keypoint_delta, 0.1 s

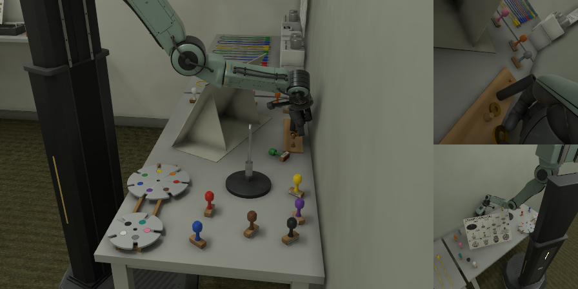R 296 677 1347, 26 97 -2, 7 0 100, 9, tips 22 36 129, 24 74 130, 8 53 81, -13 49 72. Base. Camera 728, 0 47 88, 100 0 0

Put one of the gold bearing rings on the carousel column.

R499496498500500505500500496t500501499i500497499m500500501r500500499
